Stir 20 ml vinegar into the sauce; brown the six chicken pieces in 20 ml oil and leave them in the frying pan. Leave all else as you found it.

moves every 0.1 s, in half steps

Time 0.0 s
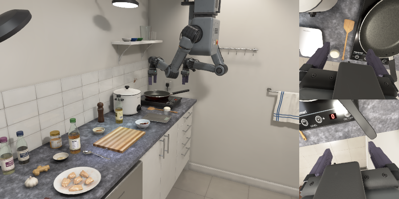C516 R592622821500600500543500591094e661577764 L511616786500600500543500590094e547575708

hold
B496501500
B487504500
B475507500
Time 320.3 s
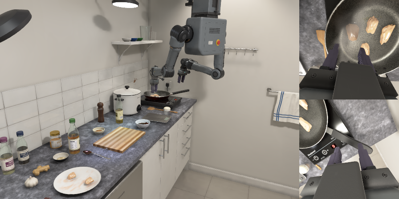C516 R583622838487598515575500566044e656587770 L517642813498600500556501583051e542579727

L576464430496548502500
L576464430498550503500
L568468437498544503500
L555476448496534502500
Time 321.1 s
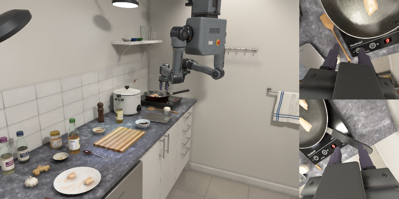C516 R583622838487598515575500566044e656587770 L537632794494600500586505551051e555586708

hold
hold
hold
hold
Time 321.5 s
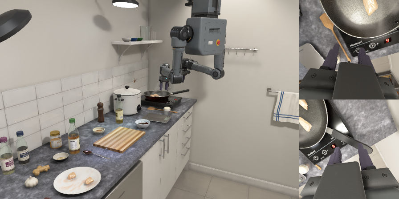C516 R583622838487598515575500566044e656587770 L537632794494600500586505550051e555586707

hold
B499502500
B498506501
B497510502
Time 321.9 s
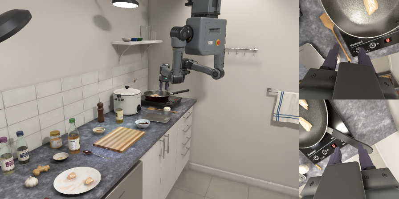C516 R583622837487598515575500566044e655587769 L537632794494600500586505551051e555586706

B496513503
B495517504
B493521505
B492526506
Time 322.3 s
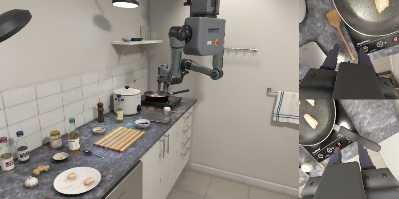C516 R577622830486598515574500567044e651587763 L532632786494600500586505552051e551586699

B491529507
B490533507
B488536508
B487540509
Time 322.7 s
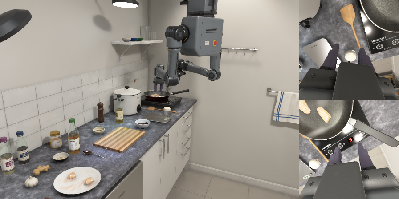C516 R566622816486598515573500569044e642587751 L522632772494600500584505554051e543586685

B486543510
B485546510
B484549511
B484551512
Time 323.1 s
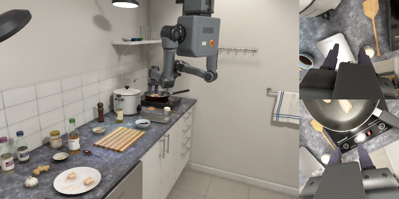C516 R552622797486598514571500571044e630587734 L510632751494600500583505556051e533586665

B483554512
B482557513
B481559513
B480561514
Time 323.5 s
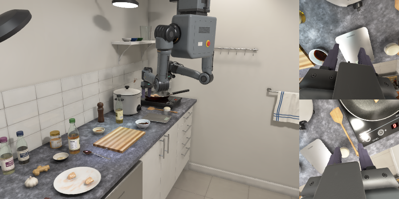C516 R536622772485598513568500574044e616587712 L495632724494600500580505559051e522586640

B479563514
B478565515
B478567515
B478568515
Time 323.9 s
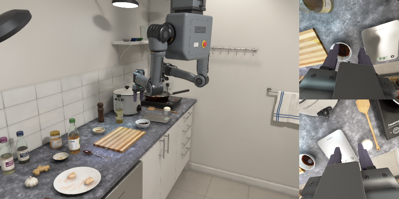C516 R520622747485598513565500576044e600587687 L481632697494600499578505563051e510586610

B478568515
B477569516
B477570516
B477570516
